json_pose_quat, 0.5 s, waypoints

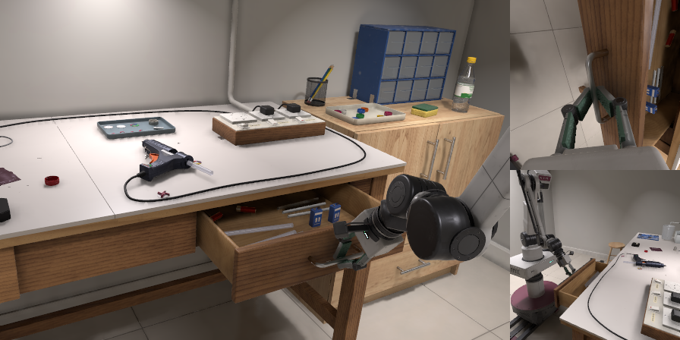R 564 -140 33, 58 1 -82, 82 1 58, 6. Camera -51 484 559, 78 -50 -37, -51 -86 7
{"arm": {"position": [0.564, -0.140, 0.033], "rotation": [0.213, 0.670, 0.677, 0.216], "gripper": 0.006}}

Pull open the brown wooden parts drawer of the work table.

{"arm": {"position": [0.491, -0.142, 0.033], "rotation": [0.210, 0.673, 0.676, 0.212], "gripper": 0.000}}
